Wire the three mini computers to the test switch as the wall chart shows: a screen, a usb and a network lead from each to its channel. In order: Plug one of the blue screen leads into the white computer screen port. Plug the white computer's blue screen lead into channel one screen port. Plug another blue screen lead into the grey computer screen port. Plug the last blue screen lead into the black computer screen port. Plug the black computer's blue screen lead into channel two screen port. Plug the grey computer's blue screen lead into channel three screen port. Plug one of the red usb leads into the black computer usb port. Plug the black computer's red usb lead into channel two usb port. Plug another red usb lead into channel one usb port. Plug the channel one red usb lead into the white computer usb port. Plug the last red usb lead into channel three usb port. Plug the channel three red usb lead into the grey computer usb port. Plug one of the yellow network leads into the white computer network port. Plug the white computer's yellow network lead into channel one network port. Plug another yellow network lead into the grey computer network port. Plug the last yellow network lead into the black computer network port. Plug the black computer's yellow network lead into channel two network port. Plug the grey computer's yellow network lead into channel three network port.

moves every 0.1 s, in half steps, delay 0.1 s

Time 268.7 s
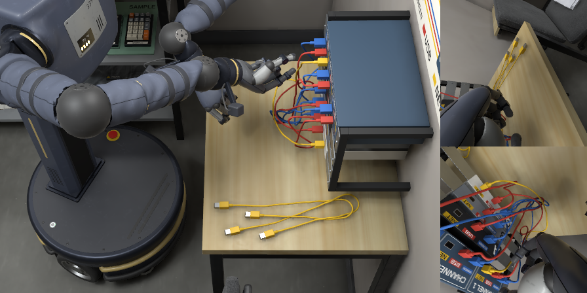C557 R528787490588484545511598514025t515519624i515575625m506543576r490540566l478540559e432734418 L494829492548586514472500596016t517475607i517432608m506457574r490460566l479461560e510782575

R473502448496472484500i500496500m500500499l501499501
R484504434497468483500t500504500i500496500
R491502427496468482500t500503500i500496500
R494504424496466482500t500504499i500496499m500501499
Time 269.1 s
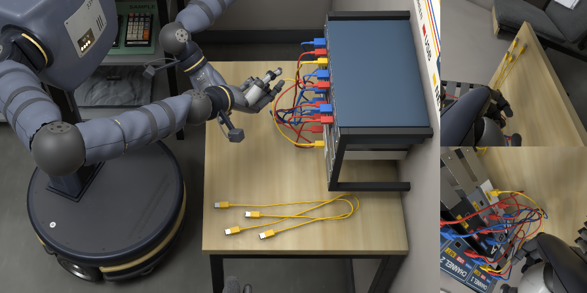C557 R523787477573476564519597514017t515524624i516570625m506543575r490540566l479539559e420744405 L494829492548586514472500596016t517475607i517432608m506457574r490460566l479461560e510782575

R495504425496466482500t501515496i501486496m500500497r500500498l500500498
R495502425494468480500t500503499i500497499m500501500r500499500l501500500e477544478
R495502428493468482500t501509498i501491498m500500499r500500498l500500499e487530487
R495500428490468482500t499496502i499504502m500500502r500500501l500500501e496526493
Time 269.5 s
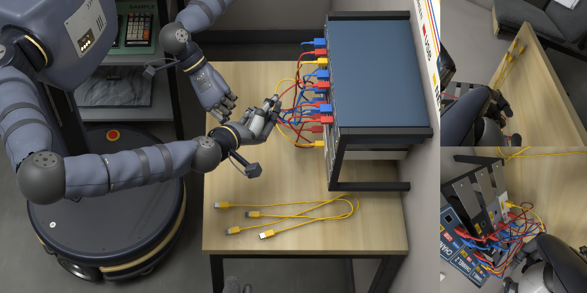C557 R521788460549471582530594516004t516533622i516562623m506544573r490540565l479539559e415754399 L494829492548586514471500596016t517475607i517432608m506457574r490460566l479461560e510782575

R495500428487468482500t500505499i500495499m500500499r500501498l500500499e503526497
R494500427486470483500t499492502i499507502m500500501r500500501l500500501
R494500427484472485500i499505501
R494498429481472485500
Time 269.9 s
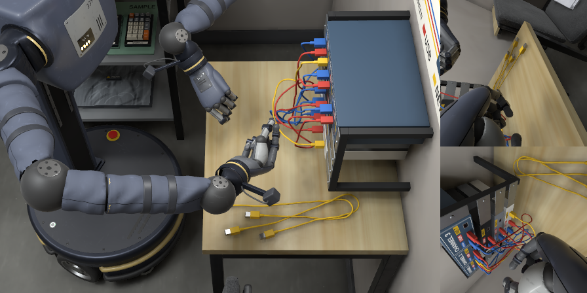C557 R519788446529475592537592513010t515529624i516566625m506543574r490540565l479539559e416758399 L494829492548586514471500596016t517475607i517432608m506457574r490460566l479461560e510782575

R495498431480472483500
R495498431477474483500
R495498431477474483500
R495496431477476483500
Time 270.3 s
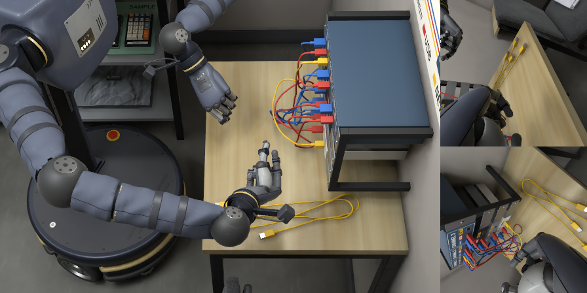C557 R517788431508488599546588507014t515526624i515567625m506544574r490540566l478539559e424761403 L494829492548586514471500596016t517475607i517432608m506457574r490460566l479461560e510782575

R497498435479476485500
R497496452482480487500
R498498467489486492500
R497496480491492494500
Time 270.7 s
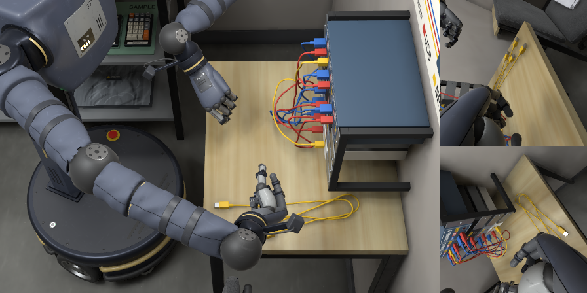C557 R516788419493501600554584502014t515526624i515567625m506544574r490540566l478539559e438765414 L494829492548586514471500596016t517475607i517432608m506457574r490460566l479461560e510782575

R497498494e534516536
R499498499499498499500e519510521
hold
hold
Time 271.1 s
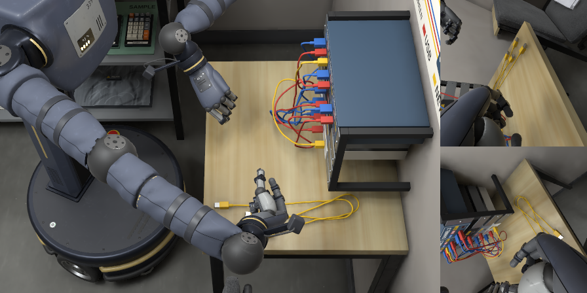C557 R515788418491504600555584502014t515526624i515567625m506544574r490540566l478539559e443767419 L494829492548586515471500596016t517475607i517432608m506457574r490460566l479461560e510782575

hold
hold
hold
hold
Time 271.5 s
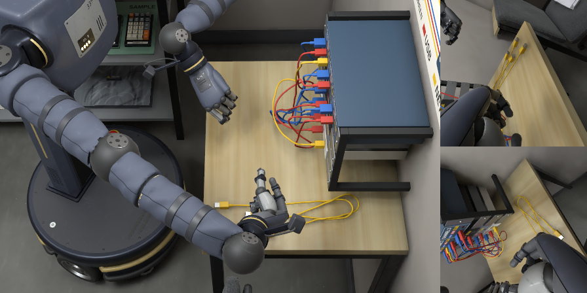C557 R515788418491504600555584502014t515526624i515567625m506544574r490540566l478539559e443767419 L494829492548586514472500596016t517475607i517432608m506457574r490460566l479461560e510782575

R501500501 L501500501
B500500499
R499500501e490494490
hold
hold
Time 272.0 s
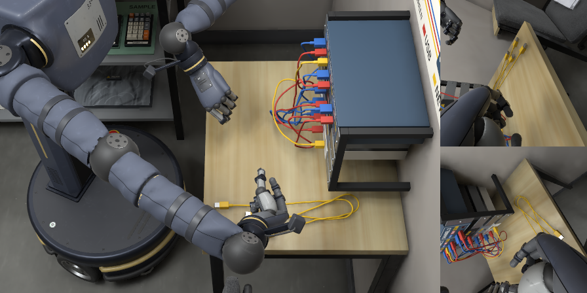C557 R515788418491504600555584502014t515526624i515567625m506544574r490540566l478539559e441766417 L494829492548586514472500596016t517475607i517432608m506457574r490460566l479461560e510782575

R501500501
hold
hold
hold
